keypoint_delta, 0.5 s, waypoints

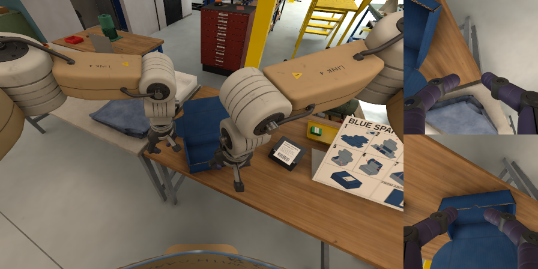R 78 435 248, 2 97 26, -100 2 -2, 30, tips 0 -23 146, 0 23 147. L -136 463 343, -17 97 19, -74 0 -68, 24, tips 0 20 146, 0 -20 146. Base. Head 0 49. Camera 679, 0 75 66, 100 0 0

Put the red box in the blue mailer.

R500500501496500499505500499t500500500i500500500 L501500501495500496502500502i500500500 B507394679
